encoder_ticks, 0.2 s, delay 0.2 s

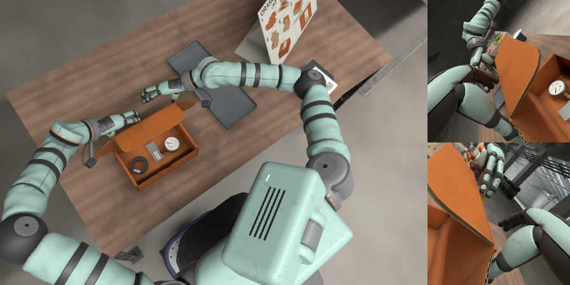R joints 62 53 -59 96 101 -36 -5, 541 -66 201, 13 35 -93, 50 79 37, 81, tips 13 -9 104, 17 88 105, 4 90 105. L joints 104 54 -116 87 -5 42 65, 518 73 222, 9 -31 -95, 3 95 -31, 81, tips 12 11 103, 17 -89 104, 3 -90 105. Torso joints 290. Base. Camera 116 181 1179, 21 -29 -93, -60 -79 12
2755,2656,1378,3142,3198,1637,1997,81,13,-9,104,17,88,105,4,90,105,3231,2659,730,3043,1989,2521,2786,81,12,11,103,17,-89,104,3,-90,105,290,0,0,2048

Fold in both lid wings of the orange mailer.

2736,2670,1396,3145,3237,1631,1948,81,13,-10,103,17,89,104,4,90,105,3221,2662,743,3003,1954,2621,2731,81,13,10,104,17,-90,104,3,-89,105,290,0,0,2048
